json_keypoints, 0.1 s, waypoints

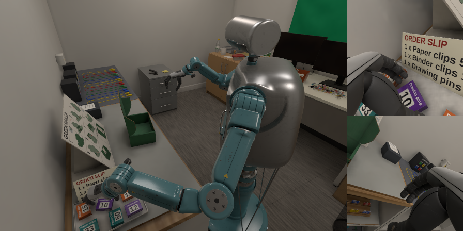R 535 -260 985, 25 7 -97, 94 24 26, 50, tips 14 14 124, 21 79 126, 4 79 125. L 515 518 849, 10 -22 -97, -91 -42 0, 71, tips 15 -4 125, 21 -90 125, 4 -90 125. Base. Camera 111 817 1493, 30 -79 -54, -94 -35 -1
{"right": {"points": [505.2, -268.3, 1100.8, 502.0, -268.1, 975.8, 567.6, -251.1, 993.8], "thumb": [14.4, 13.8, 124.1], "index": [21.2, 79.0, 125.7], "middle": [4.4, 79.0, 125.4]}, "left": {"points": [502.5, 544.6, 965.1, 473.4, 498.3, 848.9, 556.2, 537.0, 848.7], "thumb": [15.0, -3.5, 124.6], "index": [21.3, -89.7, 124.9], "middle": [4.0, -90.2, 125.2]}, "base": [0.0, 0.0, 0.000]}

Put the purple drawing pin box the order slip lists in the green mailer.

{"right": {"points": [506.2, -267.4, 1101.0, 503.0, -267.3, 976.0, 568.5, -250.3, 994.0], "thumb": [14.6, 13.9, 124.1], "index": [21.8, 79.5, 125.3], "middle": [4.4, 79.1, 125.3]}, "left": {"points": [501.2, 545.2, 952.5, 472.1, 499.0, 836.3, 555.0, 537.8, 836.2], "thumb": [15.1, -3.5, 124.6], "index": [21.4, -89.7, 124.9], "middle": [4.0, -89.6, 125.0]}, "base": [0.2, -0.3, 0.000]}
